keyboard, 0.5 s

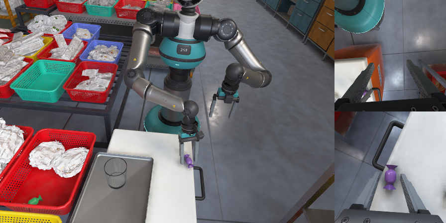R 158 740 588, 10 94 -33, -96 0 -29, 50. L 305 635 773, 0 100 0, 100 0 -3, 80. Camera 831, 6 63 77, 100 -9 0

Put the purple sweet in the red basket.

R> x31
